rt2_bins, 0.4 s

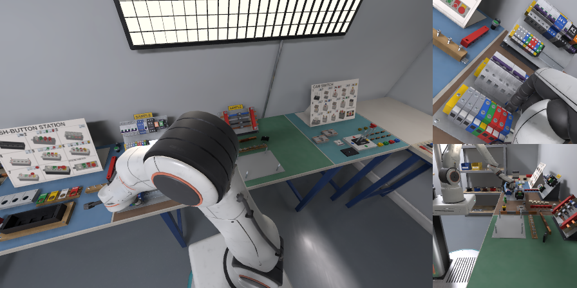R 468 361 884, 1 2 -100, 100 -6 1, 29, tips 20 32 176, 20 102 177, 10 64 89, -14 61 80, -31 60 73. Base. Head -19 45. Camera 15 130 1588, 67 -23 -71, -32 -95 0

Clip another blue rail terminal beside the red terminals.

0 129 128 141 128 128 128 228 128 128 128 128 128 128 128 128 128 128 128 128 128 128 128 128 128 128 128 128
